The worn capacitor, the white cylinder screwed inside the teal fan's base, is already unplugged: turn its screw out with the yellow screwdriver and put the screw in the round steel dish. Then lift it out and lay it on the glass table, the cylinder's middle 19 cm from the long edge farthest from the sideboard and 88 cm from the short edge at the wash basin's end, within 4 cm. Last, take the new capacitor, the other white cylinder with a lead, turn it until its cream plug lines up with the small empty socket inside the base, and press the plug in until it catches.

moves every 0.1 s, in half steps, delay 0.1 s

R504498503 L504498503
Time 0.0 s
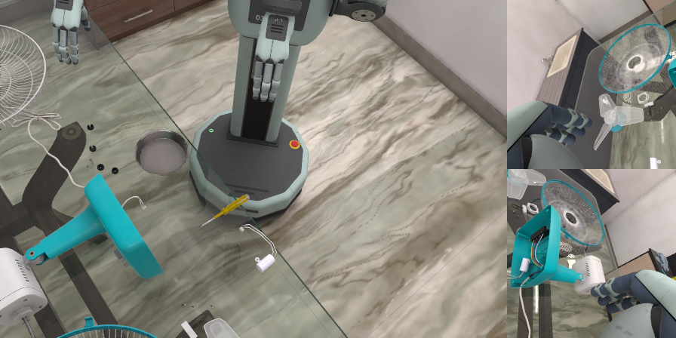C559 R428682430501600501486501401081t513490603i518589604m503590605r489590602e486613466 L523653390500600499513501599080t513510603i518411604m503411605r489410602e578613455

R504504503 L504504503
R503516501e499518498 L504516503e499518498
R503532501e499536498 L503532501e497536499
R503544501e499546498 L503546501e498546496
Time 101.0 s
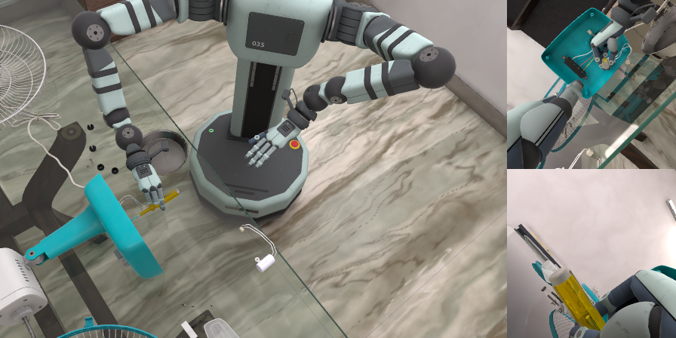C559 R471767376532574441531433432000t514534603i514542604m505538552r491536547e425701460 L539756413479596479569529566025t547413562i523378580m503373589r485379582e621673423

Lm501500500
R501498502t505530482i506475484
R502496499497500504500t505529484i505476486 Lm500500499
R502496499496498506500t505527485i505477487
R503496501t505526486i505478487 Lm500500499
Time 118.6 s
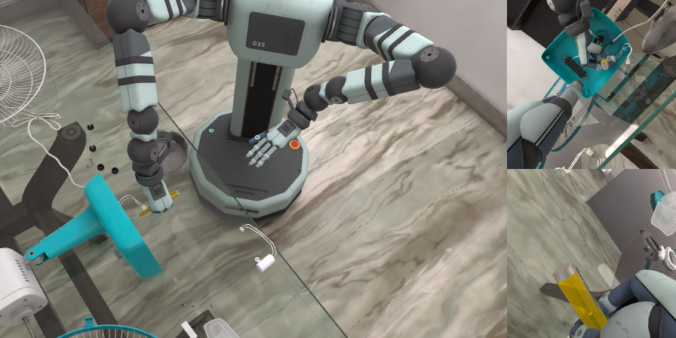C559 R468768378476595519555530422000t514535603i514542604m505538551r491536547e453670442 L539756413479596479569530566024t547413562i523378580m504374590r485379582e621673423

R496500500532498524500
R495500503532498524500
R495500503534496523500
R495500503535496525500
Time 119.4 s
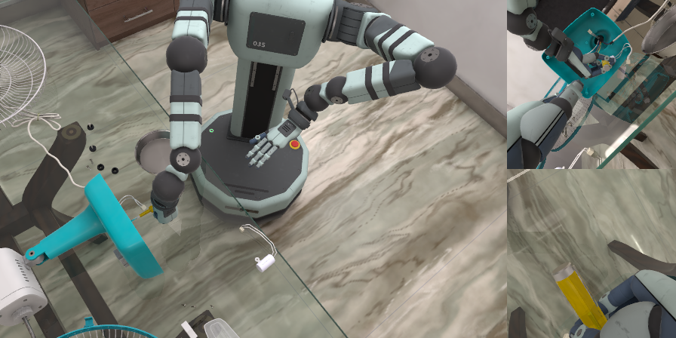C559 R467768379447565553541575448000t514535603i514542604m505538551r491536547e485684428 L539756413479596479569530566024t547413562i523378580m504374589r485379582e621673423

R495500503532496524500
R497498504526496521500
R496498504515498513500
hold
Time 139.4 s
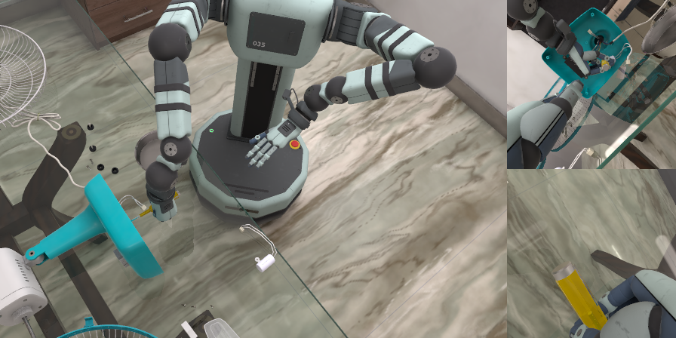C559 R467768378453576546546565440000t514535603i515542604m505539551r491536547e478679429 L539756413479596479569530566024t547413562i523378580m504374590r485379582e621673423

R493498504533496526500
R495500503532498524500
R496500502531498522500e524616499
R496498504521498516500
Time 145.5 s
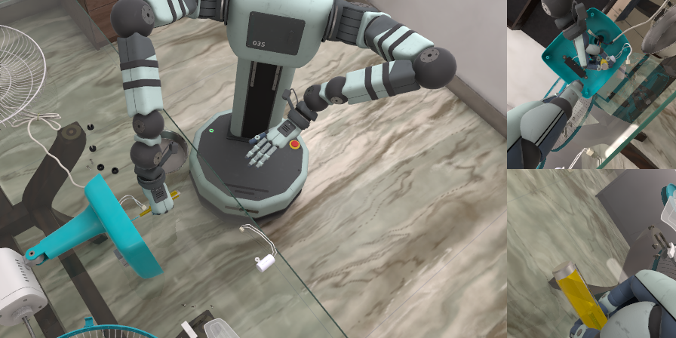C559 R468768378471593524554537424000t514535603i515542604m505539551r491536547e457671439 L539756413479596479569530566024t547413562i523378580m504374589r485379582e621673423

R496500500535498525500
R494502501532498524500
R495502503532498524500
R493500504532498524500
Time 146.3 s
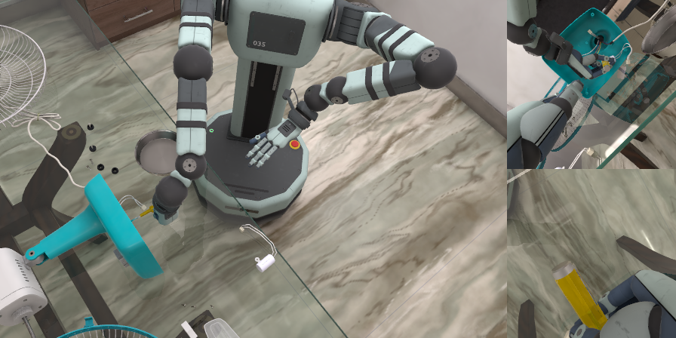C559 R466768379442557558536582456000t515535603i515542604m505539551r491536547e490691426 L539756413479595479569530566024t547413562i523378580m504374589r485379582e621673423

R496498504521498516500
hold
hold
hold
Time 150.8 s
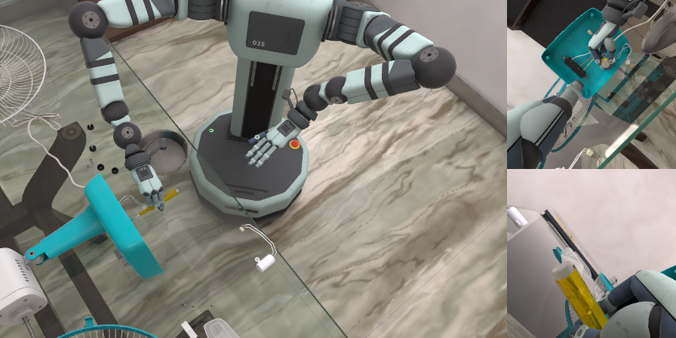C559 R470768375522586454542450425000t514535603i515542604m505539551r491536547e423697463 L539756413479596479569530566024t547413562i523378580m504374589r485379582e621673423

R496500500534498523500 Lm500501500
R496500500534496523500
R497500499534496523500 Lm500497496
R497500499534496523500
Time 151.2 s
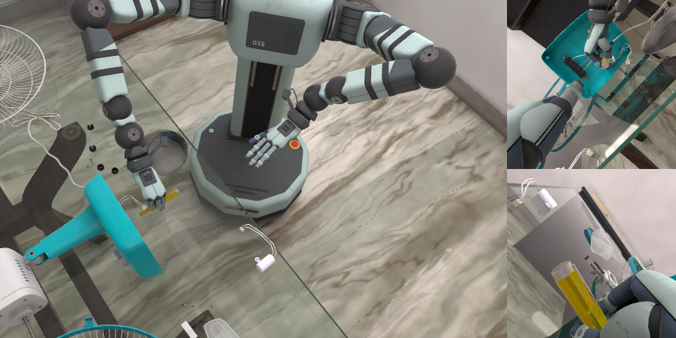C559 R470768376508597476551476418000t514535603i515542604m505539551r491536547e428686459 L539756413479596479569530566023t547413562i523378580m504376592r485379582e621673423

R496500500535496525500
R496500502533498526500
R496500500532498524500
R496500500534496523500
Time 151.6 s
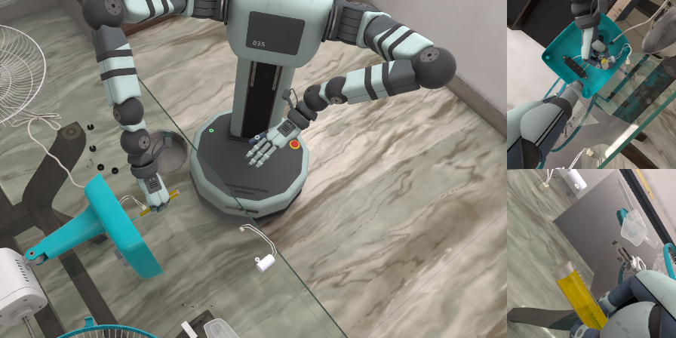C559 R469769377490599499555505417000t514535603i515542604m505539551r491536547e438677451 L539756413479596479569530566024t547413562i523378580m504374589r485379582e621673423

R496498502534496523500
R496498502535498525500
R494500501535498525500
R494500501535498525500
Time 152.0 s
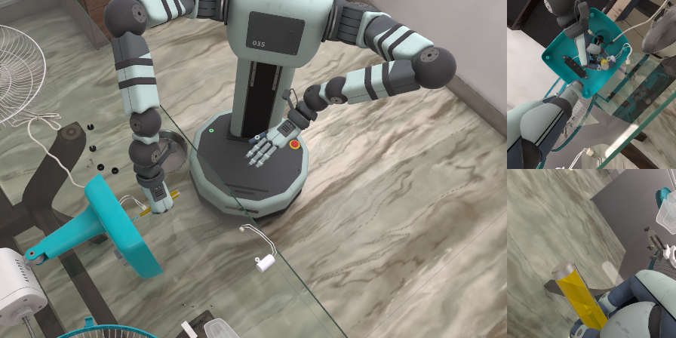C559 R468768378473594522554534423000t514535603i515542604m505539551r491536547e451673442 L539756413479596479569530566024t547413562i523378580m504374589r485379582e621673423

R495500503532498524500
R495502503532496524500
R495502503534496523500
R495500503534498523500
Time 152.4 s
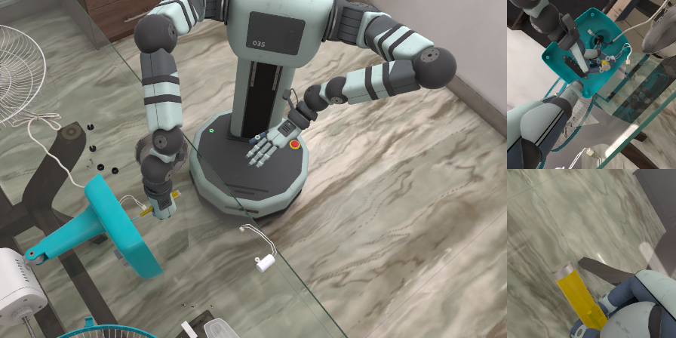C559 R467768378457580541549559436000t514535603i515542604m505539551r491536547e468675433 L539756413479596479569530566024t547413562i523378580m504374589r485379582e621673423

R494500501533498526500
R494500501533498526500
R495500503532496524500
R495498503532496524500
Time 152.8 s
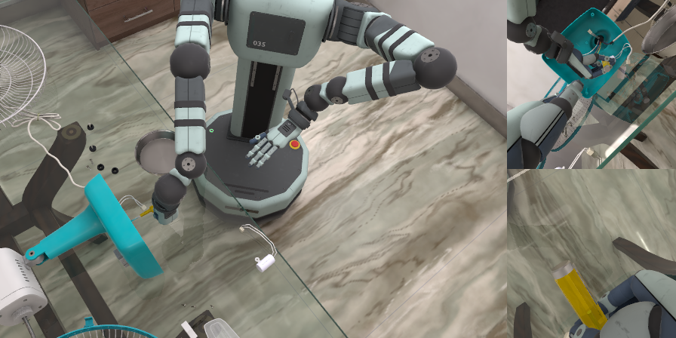C559 R467768378443560557538580453000t515535603i515542604m505539551r491536547e486688427 L539756413479596479569530566024t547413562i523378580m504374589r485379582e621673423

R495498503528496520500
R496498504518498513500e506556504 Lm500501500
R494498505511500508500
Lm500497496
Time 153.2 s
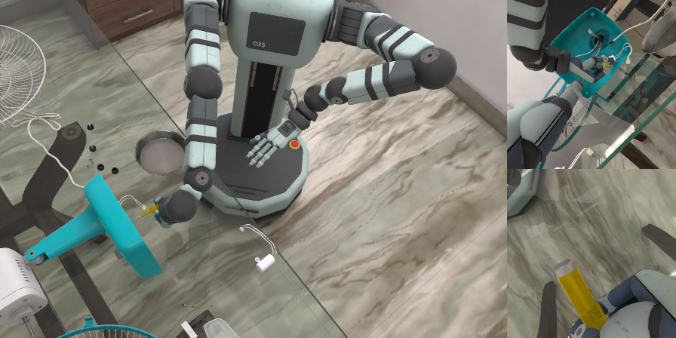C559 R466767378436543563529590468000t515535603i515542604m505539551r491536547e494705426 L539756412479596479569530566024t547413562i523378580m504375591r485379582e621673423

hold
R495498507501502502500
hold
hold
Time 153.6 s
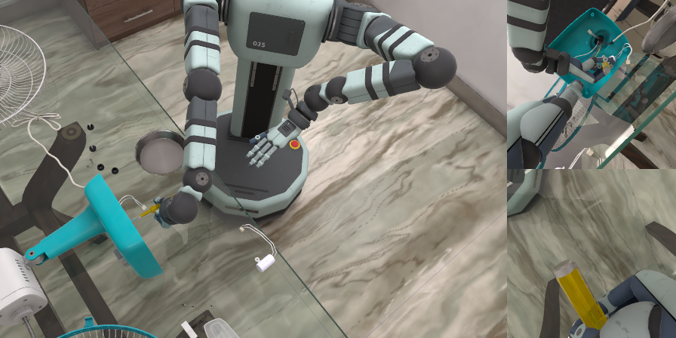C559 R466767378435541564527591469000t515535603i515542604m505539551r491536547e493707426 L539756413479596479569530566024t547413562i523378580m504374589r485379582e621673423

hold
hold
R497496508497502499500
R496496506487504491500
R496496504475504481500
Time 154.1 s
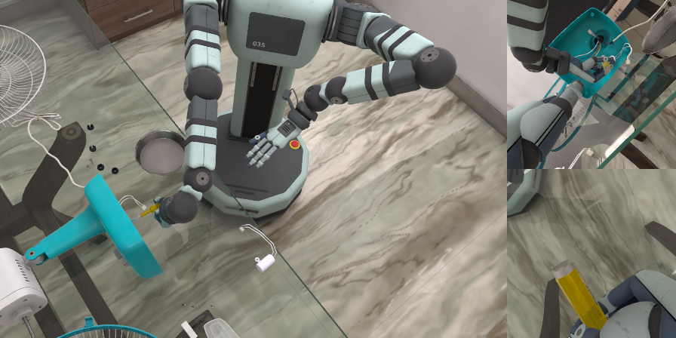C559 R466767379435541564527591469000t515535603i515542604m505539551r491536547e494705426 L539756413479596479569530566024t547413562i523378580m504374589r485379582e621673423

R496496506469504478500
R496496504468506476500
R496496502468506476500
R496496502468504476500
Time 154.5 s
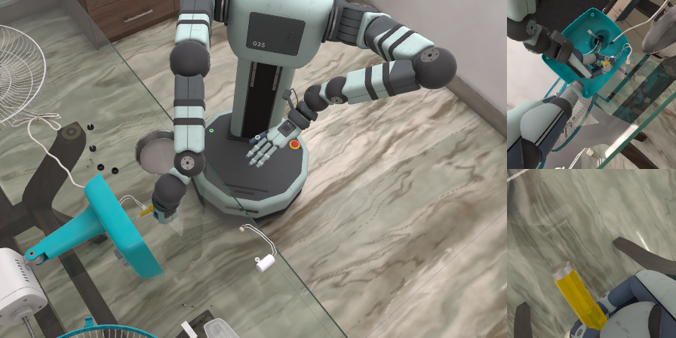C559 R466768379444562555539578451000t514535603i515542604m505539551r491536547e486686427 L539756413479595479569530566024t547413562i523378580m504374589r485379582e621673423

R496498502468506476500
R496498502468506476500
R496498500468506476500
R496498502468506476500
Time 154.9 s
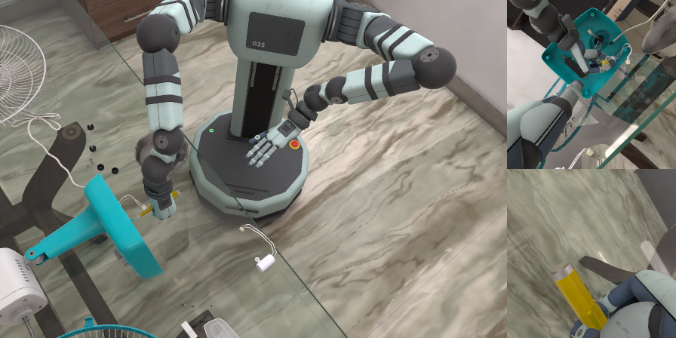C559 R467768378460584537550554432000t514535603i515542604m505539552r491536547e469674433 L539756413479596479569530566024t547413562i523378580m504374589r485379582e621673423

R496498502468504476500 Lm500501500
R496500502468504476500
R496500502468506476500 Lm500497496
R496500502470506475500
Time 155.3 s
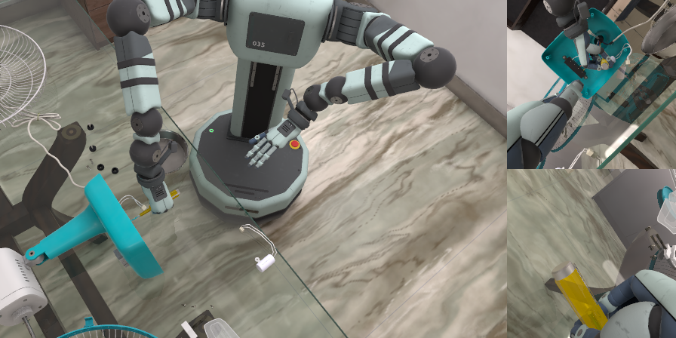C559 R468768378474595519555531422000t514536603i515542604m505539552r491536547e453671441 L539756413479596479569530566023t547413562i523378580m504376591r485379582e621673423

R496500502470504475500
R496500502468504476500
R496500502468504476500
R497502504468504476500
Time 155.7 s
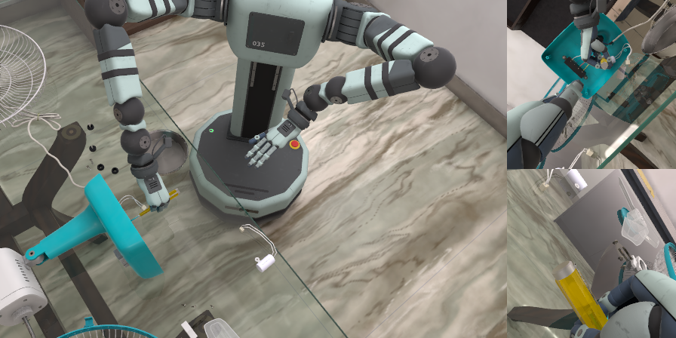C559 R469768377494600494555499416000t514536603i515542604m505539552r491536547e440675450 L539756413479596479569530566024t547413562i523378580m504374589r485379582e621673423

R497502504468504476500
R497502504468504476500
R498502501468504476500
R499502503471504477500
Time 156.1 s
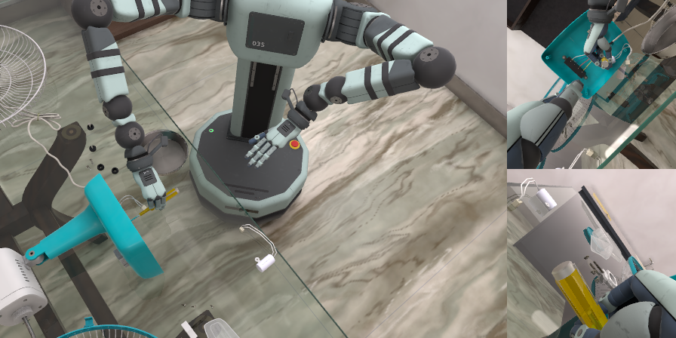C559 R470768376511595471549470418000t514536603i515542604m505539552r491536547e429683458 L539756413479596479569530566024t547413562i523378580m504374589r485379582e621673423

R499502503469504478500
R501502502468502476500
R501502502468502476500
R500500504471502477500
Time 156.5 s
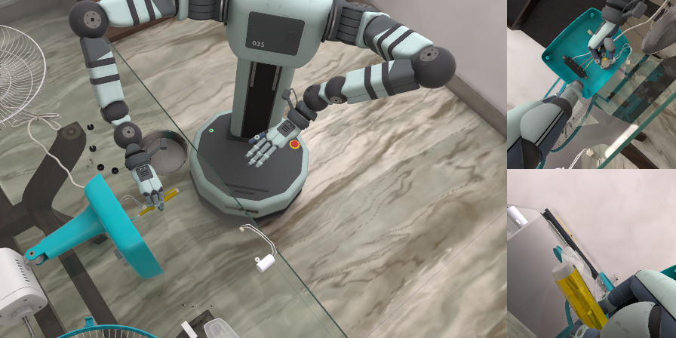C559 R470768375525583450539444427000t514535603i515542604m505539552r491536547e424695462 L539756413479596479569530566024t547413562i523378580m504374589r485379582e621673423

R501500502481502485500
R501500502
hold
hold
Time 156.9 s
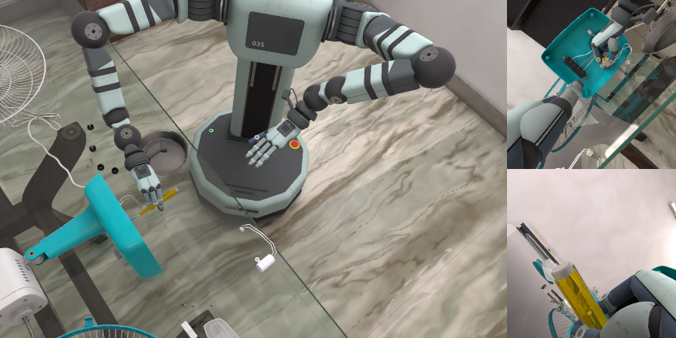C559 R470767375531574441533433433000t514535603i515542604m505539552r491536547e424703462 L539756413479596479569529566024t547413562i523378580m504374589r485379582e621673423

Lm500501500
R499500498
R496500497501500502500 Lm500497496
R496498497512498510500
R496498497525498519500
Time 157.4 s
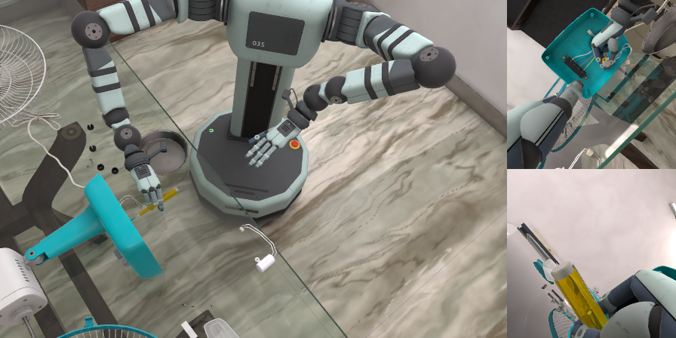C559 R470767375531575441533433433000t514535603i515542604m505539552r491536547e424703462 L539756413479596479569530566023t547413562i523378580m504376592r485379582e621673423

R498498496531496522500
R497500499534496523500
R497500499534496523500
R496500500534496523500
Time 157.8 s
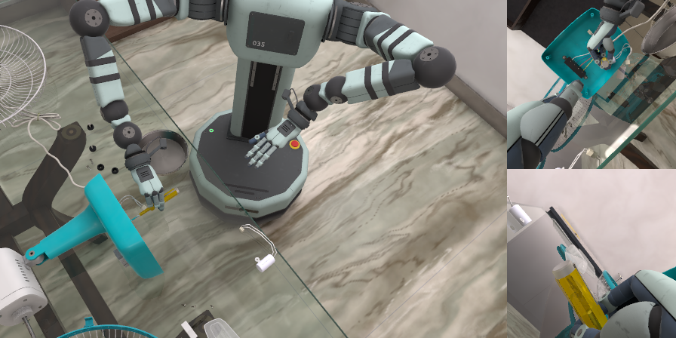C559 R470768375520588458544453423000t514535603i515542604m505539551r491536547e425692461 L539756413479596479569530566024t547413562i523378580m504374589r485379582e621673423

R496500500534496523500
R496500500534496523500
R497500499535498525500
R496500500533498526500
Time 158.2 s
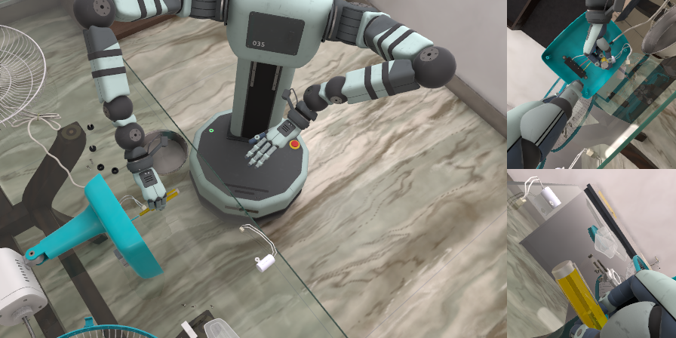C559 R469768376505598480552480417000t514535603i515542604m505539551r491536547e432681455 L539756413479596479569530566024t547413562i523378580m504374589r485379582e621673423

R495500498532496524500
R496500500534496523500
R496500500535498525500
R494500501535498525500
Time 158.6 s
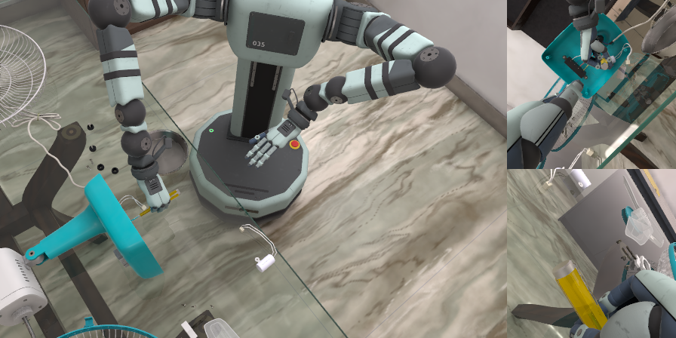C559 R469768377488599502556509417000t514535603i515542604m505539551r491536547e444673447 L539756413479596479569530566024t547413562i523378580m504374589r485379582e621673423

R494502501535498525500
R494500501534496523500
R494500501534496523500
R495502503532498524500 Lm500501500
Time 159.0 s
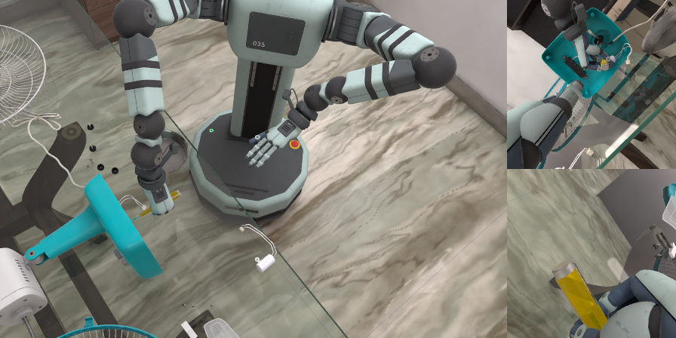C559 R468768377471592525554537425000t514535603i515542604m505539551r491536547e458671439 L539756413479596479569530566024t547413562i523378580m504374589r485379582e621673423

R494502501533498526500
R492502502535498525500 Lm500497496
R492500502532498524500
R493500504532498524500
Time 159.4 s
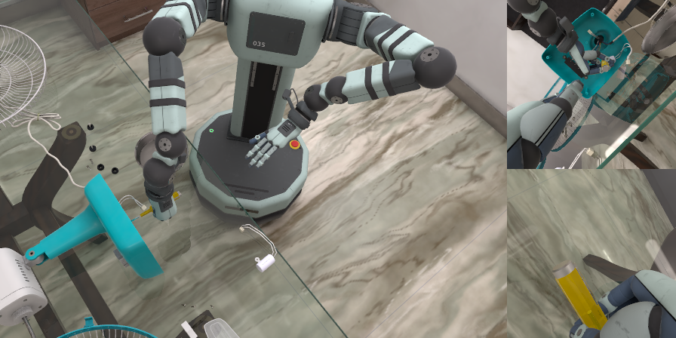C559 R467768378454577544547563438000t514535603i515542604m505539551r491536547e475677431 L539756413479596479569530566023t547413562i523378580m504376592r485379582e621673423

R493500504532496524500
R492500502535496525500
R494500501535498525500
R496498502529498523500t502530482
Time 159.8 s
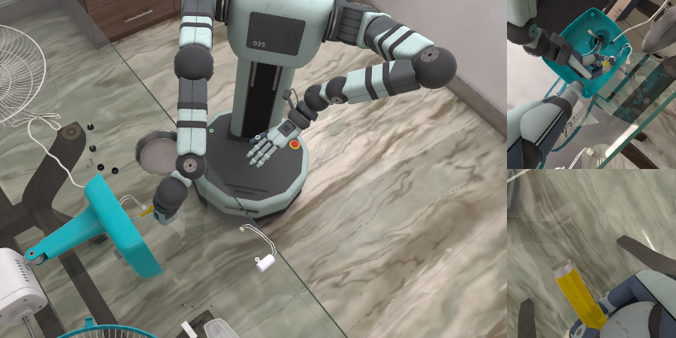C559 R466768379441556558536583457000t515535603i515542604m505539551r491536547e490692426 L539756413479595479569530566024t547413562i523378580m504374589r485379582e621673423

R496498504519498515500
hold
hold
hold
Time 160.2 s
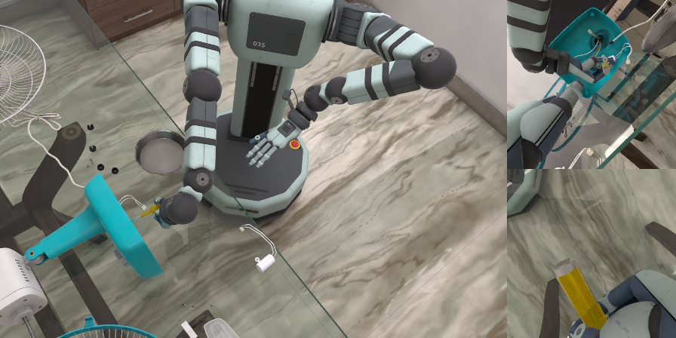C559 R466767378435541564527591469000t515535603i515542604m505539551r491536547e493707426 L539756412479596479569530566024t547413562i523378580m504374589r485379582e621673423

hold
R497498508
R497498508497502499500t501530482
R496498506487504491500
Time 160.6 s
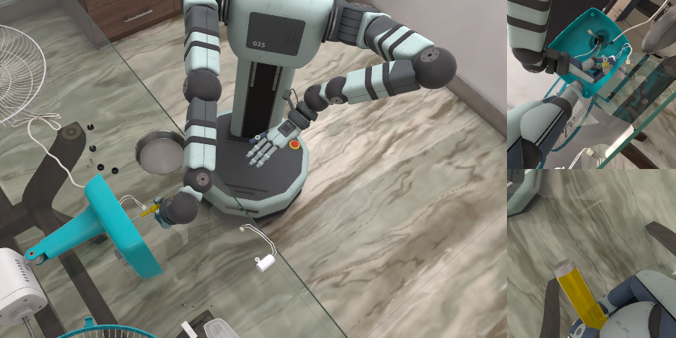C559 R466767378435541564527591469000t515535603i515542604m505539551r491536547e494707426 L539756413479596479569530566024t547413562i523378580m504374589r485379582e621673423

R496498506475504481500
R496494506471506477500
R496496504469506478500
R496498502468506476500
